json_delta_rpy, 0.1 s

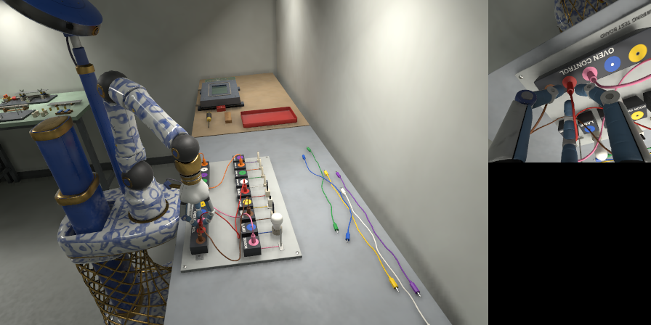R 293 -240 94, 0 -1 -100, 83 56 -1, 21, tips 0 -18 146, 16 9 147, -17 9 147. Base. Camera 412 -934 702, 4 85 -52, 99 -9 -7

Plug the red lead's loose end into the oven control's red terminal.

{"arm": {"grip": 0.09}}
